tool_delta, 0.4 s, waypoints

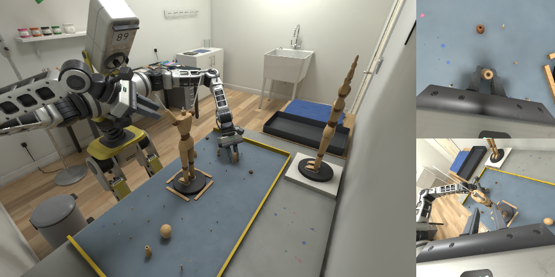R -161 261 546, 68 62 40, 22 34 -91, 28. L 116 617 746, 21 86 -46, -91 0 -41, 19. Base. Camera 643, -1 55 83, 100 2 0

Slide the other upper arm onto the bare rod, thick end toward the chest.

L519503467498500500481 B500500500
